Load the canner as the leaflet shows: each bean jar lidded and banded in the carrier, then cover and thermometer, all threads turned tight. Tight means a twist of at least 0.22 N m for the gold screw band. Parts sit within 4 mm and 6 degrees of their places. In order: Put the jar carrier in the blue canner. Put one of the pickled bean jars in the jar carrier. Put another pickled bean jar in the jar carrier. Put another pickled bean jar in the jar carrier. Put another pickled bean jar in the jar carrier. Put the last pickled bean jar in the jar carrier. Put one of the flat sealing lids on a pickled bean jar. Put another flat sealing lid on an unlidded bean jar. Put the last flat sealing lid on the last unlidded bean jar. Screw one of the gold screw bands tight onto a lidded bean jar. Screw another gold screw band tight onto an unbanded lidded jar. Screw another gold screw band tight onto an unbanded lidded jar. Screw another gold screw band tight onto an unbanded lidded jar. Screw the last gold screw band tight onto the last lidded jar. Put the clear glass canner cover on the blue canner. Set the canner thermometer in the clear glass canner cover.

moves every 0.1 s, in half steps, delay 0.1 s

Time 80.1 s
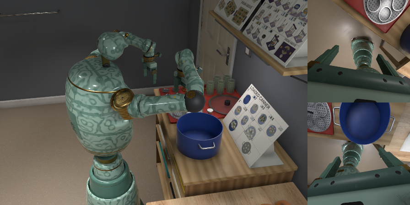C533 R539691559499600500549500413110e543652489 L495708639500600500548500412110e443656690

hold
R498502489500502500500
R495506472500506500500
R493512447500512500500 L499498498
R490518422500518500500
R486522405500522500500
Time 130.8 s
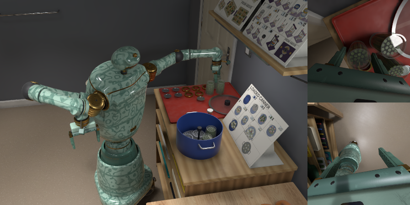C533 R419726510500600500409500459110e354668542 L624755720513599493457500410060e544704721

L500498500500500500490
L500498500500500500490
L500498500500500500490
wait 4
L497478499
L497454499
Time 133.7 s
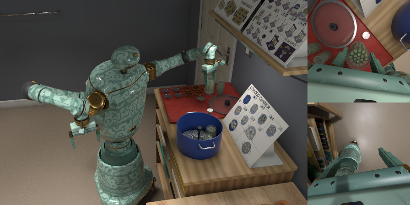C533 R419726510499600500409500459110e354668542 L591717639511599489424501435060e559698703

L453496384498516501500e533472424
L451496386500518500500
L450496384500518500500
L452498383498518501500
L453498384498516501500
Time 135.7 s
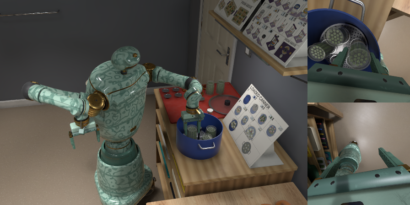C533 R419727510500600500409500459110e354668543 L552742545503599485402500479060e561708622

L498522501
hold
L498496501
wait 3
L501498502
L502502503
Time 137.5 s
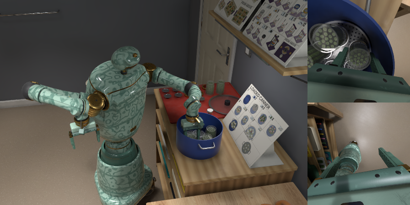C533 R419727510500600500409500459110e354668542 L552753545503599485402500479060e561716623

L498504501500500500500
hold
hold
hold
L500478500e499492496
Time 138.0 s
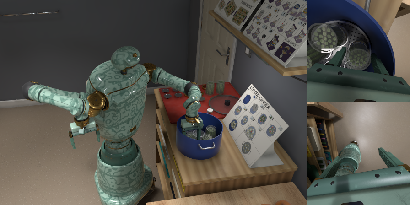C533 R419727510500600500409500459110e354668542 L552754545503599485402500479070e560717623

L500456500
L498428501
L503408508500498500503
L516418538500494500500
L534440571503490501500
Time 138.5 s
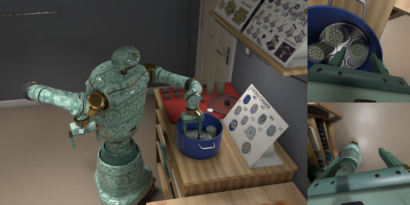C533 R419727510500600500409500459110e354668543 L552739546504599485402500478073e561707623

L546470597504486502500e535480587
L550490609504484502500e534496600
L551500615504482502500e528500609
L553500617504482502500e520498607
L553500617504482502500e511498609
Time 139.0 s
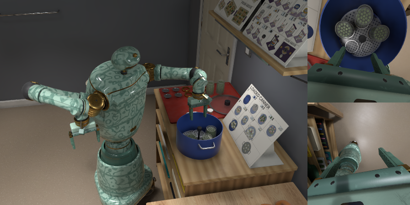C533 R419727510500600500409500459110e354668543 L565731571505599488406500465073e570701646

L554500618504482502500e503500607
L554500618506482501500
L553502617506482501500
L553504617504482502500
L553502617504482502500
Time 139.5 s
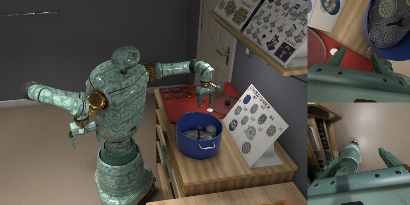C533 R419727510500600500409500459110e354668542 L579731602505599491413500450073e570701675

L554502618504482502500
L553504617504484502500
L551506615504484502500
L551504615504482502500
L551504615504482502500
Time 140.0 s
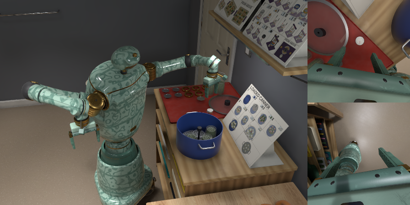C533 R419727510500600500409500459110e354668542 L594732633504600494422499437073e562702698

L551504618504482502500
L550504616504482502500
L551504615503482501500
L550504613503482501500
L550504613504482502500
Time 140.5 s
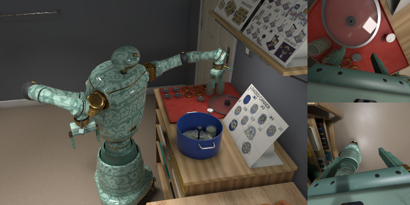C533 R419727510500600500409500459110e354668542 L609733664502600497434499425073e554702710

L551504615504482502500
L550506613503484501500
L546516604504484499500
L538526585504486499500
L524534554504492499500
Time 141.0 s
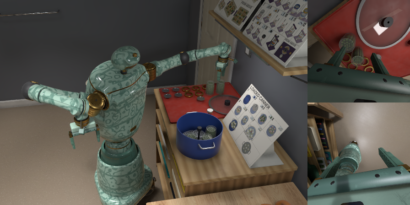C533 R419726510500600500409500459110e354668542 L623735694500600499447499415073e555702709

L510536522
L503522505
hold
hold
hold
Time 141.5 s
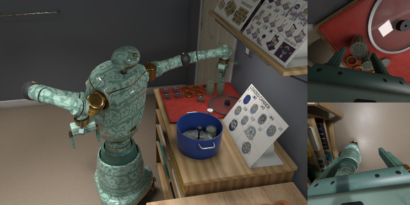C533 R419726510500600500409500459110e354668542 L626742701500600500450500413073e556704708

L500516500
L499532498
L499538498
L500540500
L500540500
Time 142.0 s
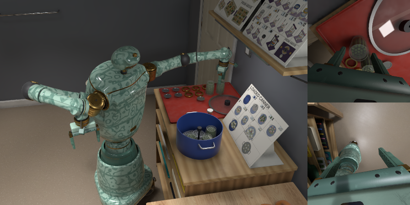C533 R419726510500600500409500459110e354668542 L626748701500600501450501413073e555705709

L500534500
L499518503
L498504501
hold
L500500500500500500460
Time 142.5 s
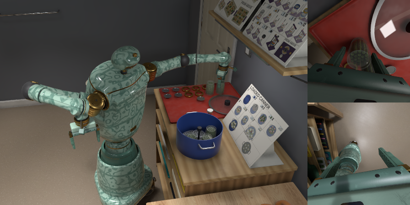C533 R419726510500600500409500459110e354668542 L626755701500600500450500413073e554707710

L500500500500500500460
L500500500500500500460
L500498500500500500490
L500498500500500500490
L498498501499498498490
hold
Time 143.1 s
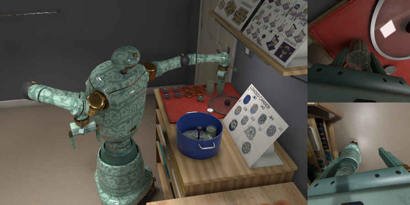C533 R419726510500600500409500459110e354668542 L626755701500600501450501413061e554707710

hold
hold
hold
hold
L500480500
L500458500
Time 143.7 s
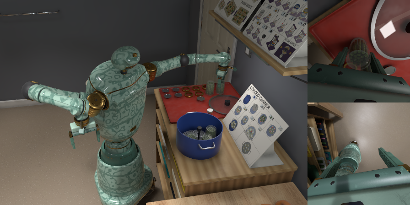C533 R419726510500600500409500459110e354668542 L626755701501600500451501413061e554707710

L499430498498500501500
L499406498
L498394497500502500500
L496394491
L488402472500504500500
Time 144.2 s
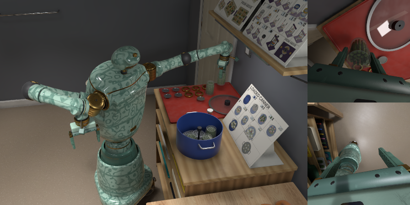C533 R419726510499600500409500459110e354668542 L626733701500600500450500413061e557702706

Re501500502 L480414449500506500500e500458493
Re501500502 L467442423500510500500e488464511
Re500502500 L456472404500512500500e484476518
L450490394498514501500e486480512
L450496391497514502500e495484503
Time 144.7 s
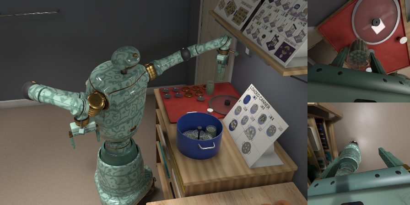C533 R419726510499600500409500459110e354668543 L618717682501600501443501418061e556693706

L450496391498514501500e505484489
L449496390499514503500
L449496390499514503500
L451496393498512501500
L450496394498512501500
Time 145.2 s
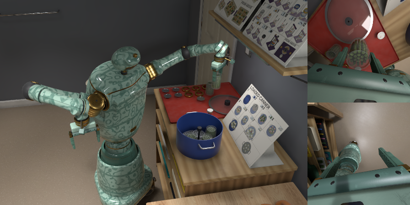C533 R419726510499600500409500459110e355668543 L604717653500600500433500426061e557689703

L449496392500514500500
L450496391500514500500
L449496390498514501500
L449498392498514501500
L449498392498514501500
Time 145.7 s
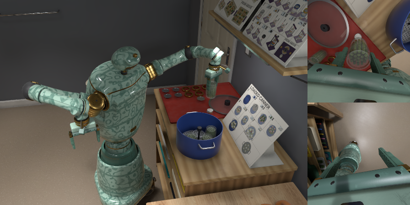C533 R419726510499600500409500459110e355668543 L590717624500600500424500435061e562683690

L449496392500514500500
L447496391500514500500
L447498391497514499500
L450498394497512499500
L451500396498512501500e502500407
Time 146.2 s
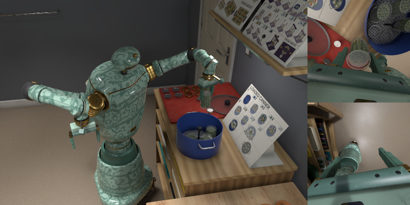C533 R419727510499600500409500459110e355668543 L577717595500600500416500445061e566678668

L454510401500512500500e499510406
L465536427500510500500
L479560459498506501500
L490572482
L495578496
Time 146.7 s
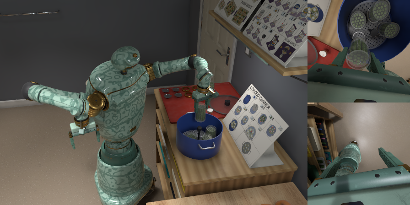C533 R419727510500600500409500459110e354668542 L568727576500600500412500452061e567681648

L498580501500500500500
L498578501
L498562501
L498542501
L498520501
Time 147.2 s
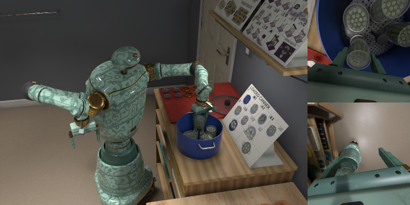C533 R419727510500600500409500459110e354668543 L568747576500600500412500452061e570694649

hold
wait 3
L498498501
L499502503
L502504503
L501506502
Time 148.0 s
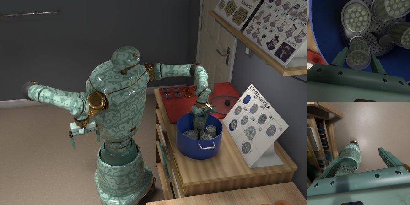C533 R419727510500600500409500459110e354668543 L567749576500600500412499452061e570696649

L500508500
L498508501
L498506501
L498506501
L500508500
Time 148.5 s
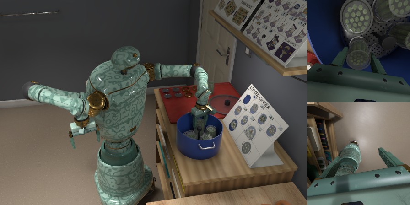C533 R419727510500600500409500459110e354668543 L568752576500600500412499453061e570698649

L500508500
L498508501502500499510
L498504501502500499509
hold
hold
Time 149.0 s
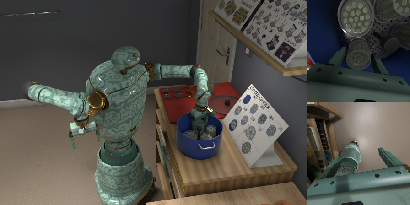C533 R419727510500600500409500459110e354668543 L568754576500600501412500453070e570699649

hold
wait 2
L498484501
L498466501
L500444500
L500428500498500501500
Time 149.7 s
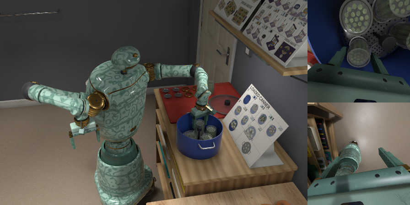C533 R419727510500600500409500459110e354668542 L568751576500600500412500452070e570697649

L498422501
L498424501
L500440500
L500460500
L500480500
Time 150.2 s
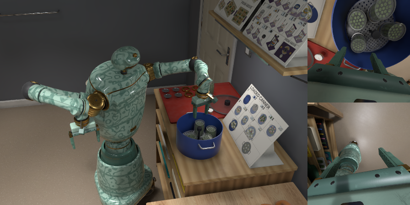C533 R419727510500600500409500459110e354668542 L568732576500600500412500452070e568686649

hold
hold
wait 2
B501499502
B504496507
B507492514
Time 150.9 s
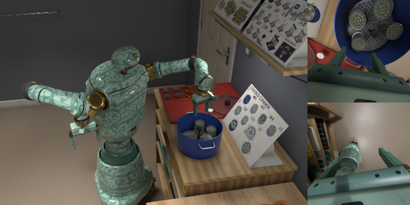C533 R420726510500600500409500458110e355668542 L568730576500600500412500452070e567684648

B511488521
B515484528
B519480535
B522478541
B524476545
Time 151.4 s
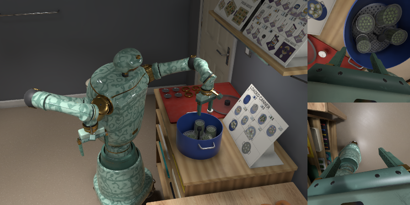C533 R434726497500600500414500449110e364668525 L574730579500600500418500443070e566684650

B526473548
B528472551
B529471552
B529471552
B528472552
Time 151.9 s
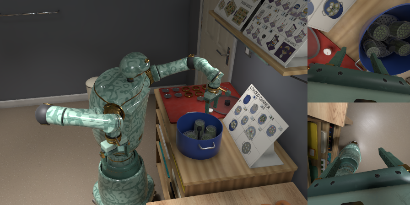C533 R463727478499600500425500434110e388668493 L585730585500600500430500429070e564684653

B527473550
B525475545
B523477542
B520479537
B516483530
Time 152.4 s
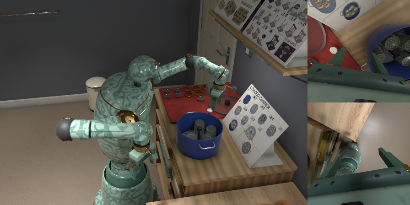C533 R492727466499600500438500421110e417668466 L594730592500600500444500417070e561684656

B513486524
B509490518
B505495510
hold
hold
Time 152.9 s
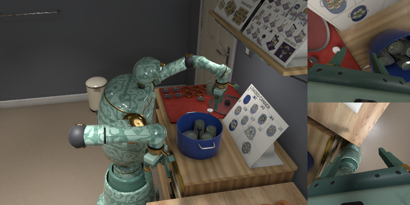C533 R504727462499600500444500417110e432668456 L597730596500600500450500414070e559684657

hold
hold
hold
hold
L500498517500498500503
L503500539500494500500
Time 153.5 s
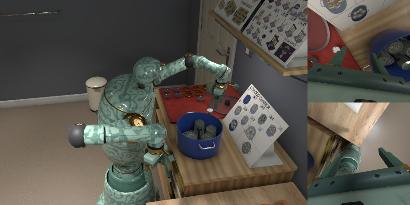C533 R504727462499600500444500417110e432668456 L597730596500600500450500414070e559684657

L506502569500490500500
L506502590500488500500
L507502606500486500500
L508506615500484500500
L509506617502484499500
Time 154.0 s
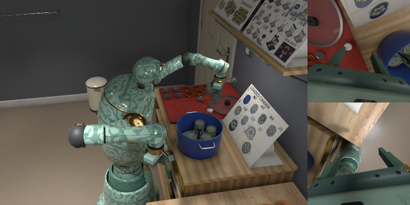C533 R504727462500600500444500417110e432668456 L599730615500600500458499409073e552686671

L508508618503484501500
L508506618501484502500
L509508617500484500500
L508508615500484500500
L508506618502484499500
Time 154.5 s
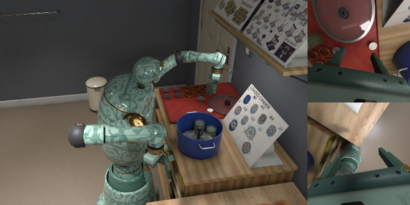C533 R504726462500600500444500417110e432668456 L602732647500600499472499404073e541690686

L508506615502484499500
L508506615502484499500
L509506617502484499500
L509508613500484500500
L508520604501486502500
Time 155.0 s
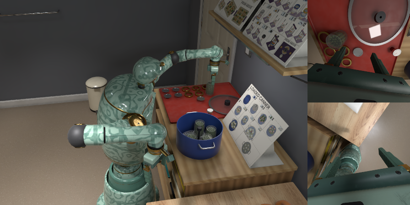C533 R504726462500600500444500417110e432668456 L605734680500600499487499401073e534694692

L507530585502488499500
L505534550503492498500
L501534519
L501520504
L502506499
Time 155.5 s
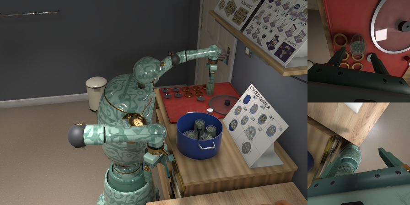C533 R504726462500600500444500417110e432668456 L606742698500600500496500400073e535698693

hold
hold
L502512499
L502528499
L500538500
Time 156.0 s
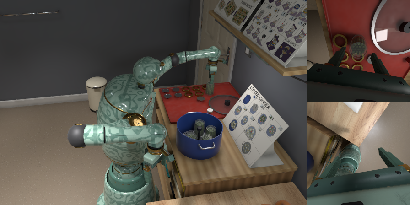C533 R504726462500600500444500417110e432668456 L607744698500600500496500400073e535699693

L498540501
L498538501
L500530500
L500516500
hold
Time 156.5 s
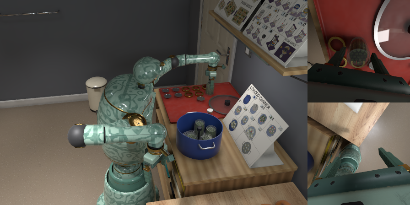C533 R504726462499600500444500417110e432668456 L607754698500600500496500400073e534703694

hold
L498500501500500500460
L500500500500500500460
L500500500500500500460
L500500500500500500490
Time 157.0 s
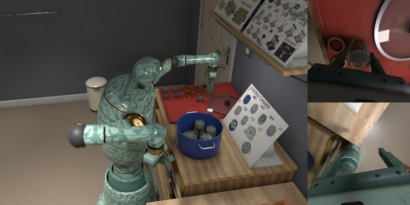C533 R504726462500600500444500417110e432668456 L607755698500600500496500400060e534703694

L500500500500500500490
L499500498500500500490
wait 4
L500480500
L500458500
L499426498
L499400498
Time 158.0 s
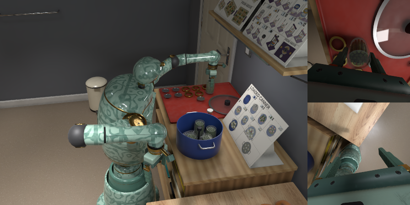C533 R504726462499600500444500417110e432668456 L607749698500600500496500400060e534702693

L499388496
L496390491
L487398470500496500500
L478414443500494500500
L466442414500492500500
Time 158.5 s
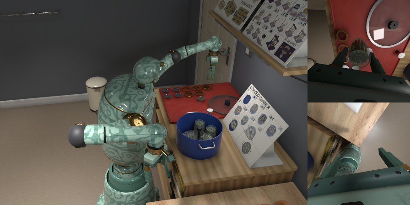C533 R504726462499600500444500417110e432668456 L605722694500600500498500400060e536691691

L457474398498490501500
L453490392498488501500
L454494389498488501500
L452496387498488501500
L452496387498490501500
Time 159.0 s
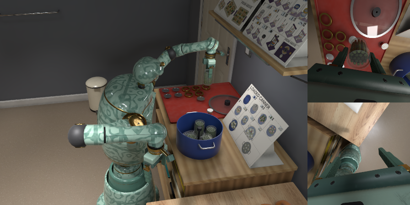C533 R504726462499600500444500417110e432668456 L593717666501600501508501400060e530686694

L451496386498490501500
L452496387498488501500
L452496390498488501500
L451496388498488501500
L452496387498488501500
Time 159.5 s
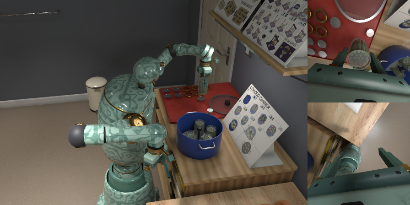C533 R504726462499600500444500417110e432668456 L580717636501600500519500402060e532680690

L451496386498488501500
L450496387500488500500
L451496388500490500500
L451496388498490501500
L450496387498488501500
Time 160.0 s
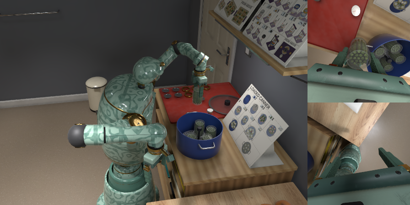C533 R504726462499600500444500417110e432668456 L566717606500600501530501405060e541669676

L450496387498488501500
L451496388498488501500
L452498390497488499500
L454506396499490498500
L465530420500492500500
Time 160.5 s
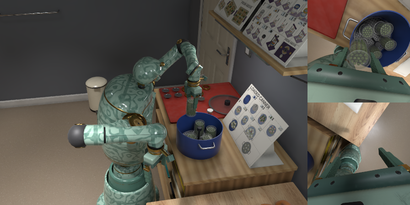C533 R504727462499600500444500417110e432668456 L553717576500600500541500409060e547657651

L478556450498496501500
L490574478
L496580493497498499500
L497580499
L497580499500500500500
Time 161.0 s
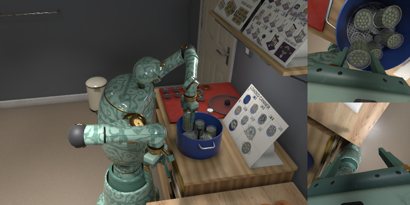C533 R504727462499600500444500417110e432668456 L549735567500600500543500410060e553661638

L498564501e524540489
L498546501
L498524501
hold
hold
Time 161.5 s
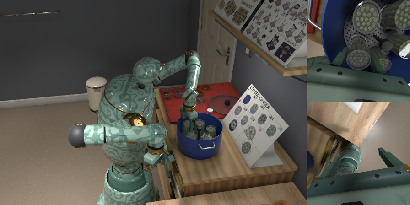C533 R504726462499600500444500417110e432668456 L549748567500600500543500410060e558670636

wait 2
L501500502
L501504504
L499506503
L498506501
L500506500
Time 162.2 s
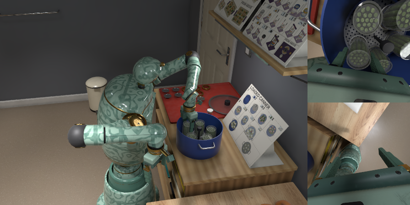C533 R504727462499600500444500417110e432668456 L549749568500600500543500410060e559670636

L500506500
L500506500
L498508501
L498508501
L498506501
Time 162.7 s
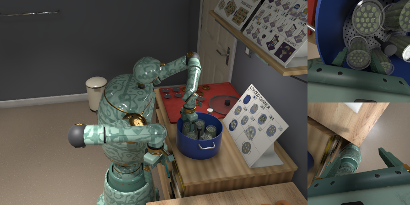C533 R504727462499600500444500417110e432668456 L550752568500600500543500410060e560672635

L500506500
L500506500500500500510
L498504501
hold
hold
